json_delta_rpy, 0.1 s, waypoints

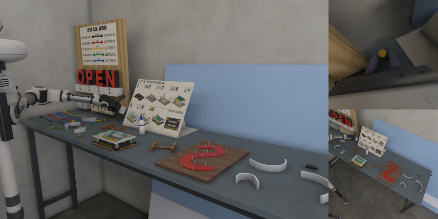R 955 -204 21, 71 -45 -54, -53 -85 0, 30. Base. Camera -463 -1050 406, 90 39 -21, 40 -92 -2

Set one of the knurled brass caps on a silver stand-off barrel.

{"arm": {"position": {"x": 3.5, "y": -0.6, "z": -0.7}, "rotation": {"roll": 0.0, "pitch": 0.0, "yaw": -0.4}}, "base": {"forward": -0.2, "left": -0.4, "turn_left": 0.0}}
